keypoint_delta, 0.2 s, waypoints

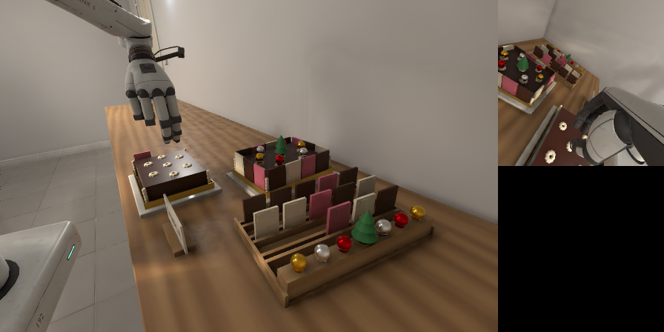R -224 174 629, 1 100 -3, 44 -3 -90, 19, tips 21 46 177, 34 86 178, 9 86 178, -14 57 91, -30 54 82. Camera 1121, -3 41 91, 100 6 0

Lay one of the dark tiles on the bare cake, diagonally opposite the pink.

R549503477499500504502499495t500500500i500500500m500499500r500500502l500500501
